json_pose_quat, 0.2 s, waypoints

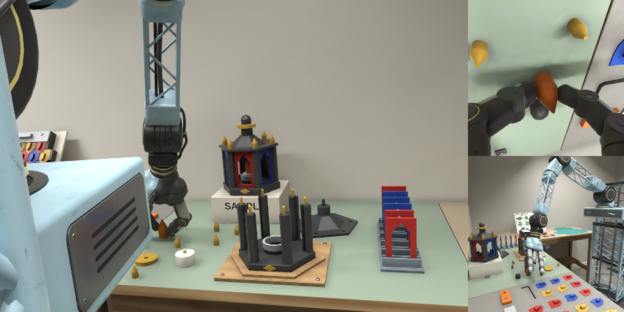R 847 89 36, 37 21 -90, 15 95 28, 20, tips 0 -22 175, 30 118 163, 0 21 177, -30 118 163. Camera -205 -253 423, 97 13 -20, 12 -99 -8
{"arm": {"position": [0.847, 0.089, 0.036], "rotation": [0.178, 0.099, 0.971, 0.125], "gripper": 0.020, "thumb": [0.000, -0.022, 0.175], "index": [0.030, 0.118, 0.163], "middle": [0.000, 0.021, 0.177], "ring": [-0.030, 0.118, 0.163]}}

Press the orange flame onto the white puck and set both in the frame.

{"arm": {"position": [0.836, 0.082, 0.061], "rotation": [0.175, 0.069, 0.974, 0.131], "gripper": 0.005, "thumb": [0.000, -0.008, 0.170], "index": [0.030, 0.110, 0.169], "middle": [0.000, 0.000, 0.169], "ring": [-0.030, 0.110, 0.169]}}
